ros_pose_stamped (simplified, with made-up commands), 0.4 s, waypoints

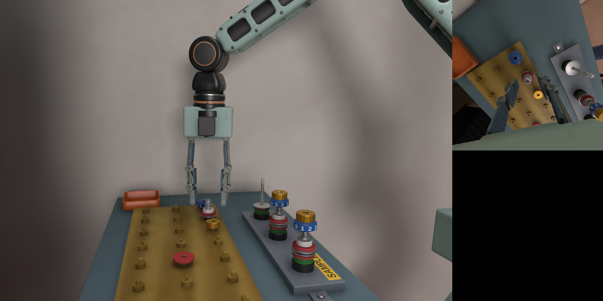R 468 -300 916, 0 -1 -100, -97 25 0, 49. Base. Camera 568 377 1125, -19 -97 -17, -98 20 1
pose: {position: {x: 0.4682, y: -0.3000, z: 0.9161}, orientation: {x: 0.612, y: -0.791, z: 0.003, w: 0.001}}
gripper: {position: 0.0495}
base: {forward: 0.0000, left: 0.0000, turn_left: 0.000}

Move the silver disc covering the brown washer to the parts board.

pose: {position: {x: 0.4234, y: -0.2894, z: 0.9812}, orientation: {x: 0.612, y: -0.791, z: 0.004, w: 0.000}}
base: {forward: -0.0001, left: 0.0000, turn_left: 0.000}
